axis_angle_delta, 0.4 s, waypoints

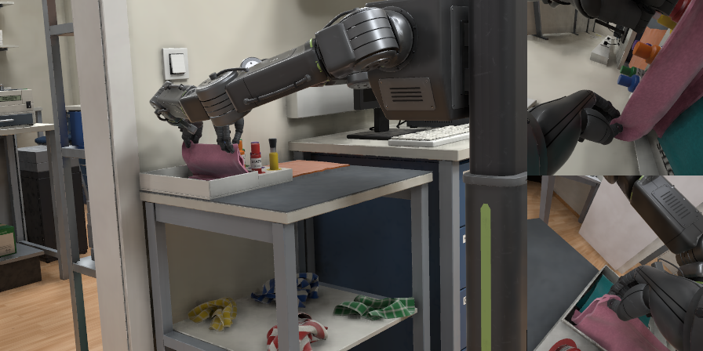R 550 116 906, -1 -3 -100, -1 100 -3, 0, tips 14 38 102, 20 49 104, 6 49 104, -8 36 47, -18 35 43. L 719 117 907, 52 -19 -84, -12 95 -28, 0, tips 13 -39 102, 20 -49 105, 5 -47 104, -9 -36 47, -18 -35 43. Base. Camera -671 1260 1095, 69 -71 -15, -72 -69 -5

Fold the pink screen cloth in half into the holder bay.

right position: 0.0 2.5 -1.6; rotation: -0.95 -0.24 -0.20 1.7; thumb: 0.6 3.3 -2.4; index: -0.3 -1.9 -0.9; middle: -0.2 -2.0 -1.1; ring: 0.0 -0.1 0.0; little: 0.1 -0.1 0.0
left position: 0.0 2.7 -1.7; rotation: 0.97 0.26 -0.02 2.3; thumb: 0.6 -3.3 -2.4; index: -0.4 2.1 -1.1; middle: -0.1 1.9 -1.1; ring: 0.0 0.1 0.0; little: 0.1 0.1 0.1
